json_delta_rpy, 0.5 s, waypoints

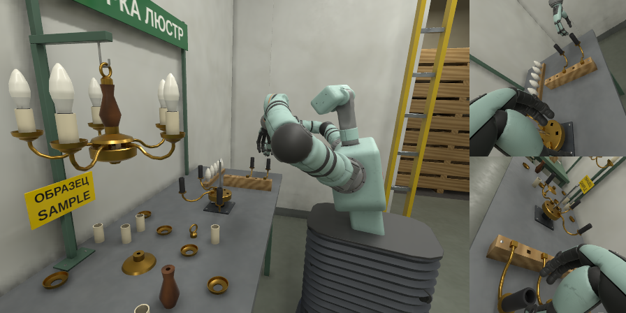R 517 -324 178, 0 0 -100, 35 94 0, 38, tips 13 14 104, 20 65 105, 6 65 105. L 377 163 303, 0 0 -100, -71 70 0, 46, tips 13 -10 105, 20 -69 105, 5 -69 105. Base. Camera 80 1013 498, 44 -87 -24, -89 -45 2

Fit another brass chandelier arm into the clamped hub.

{"right": {"position": {"x": 1.5, "y": 2.5, "z": -57.8}, "rotation": {"roll": -0.3, "pitch": -0.4, "yaw": 0.1}, "thumb": {"thumb_x": -0.2, "thumb_y": 0.1, "thumb_z": 0.0}, "index": {"index_x": -0.1, "index_y": -0.5, "index_z": 0.1}, "middle": {"middle_x": 0.0, "middle_y": -0.8, "middle_z": 0.0}}, "left": {"position": {"x": 1.1, "y": 1.5, "z": -0.7}, "grip": 0.58, "thumb": {"thumb_x": 0.1, "thumb_y": 0.3, "thumb_z": 0.0}, "index": {"index_x": 0.0, "index_y": -0.2, "index_z": 0.0}, "middle": {"middle_x": 0.0, "middle_y": 0.7, "middle_z": 0.2}}, "base": {"forward": 0.0, "left": 0.1, "turn_left": 0.0}}
